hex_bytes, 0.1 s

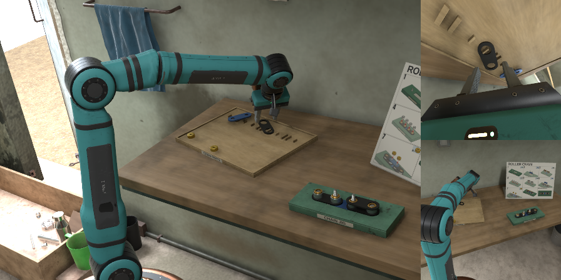R 54 890 1806, -19 87 45, -97 -8 -25, 49. Camera 1809, -7 46 88, 99 14 0

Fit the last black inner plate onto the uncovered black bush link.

81F7FB8388008008008E0
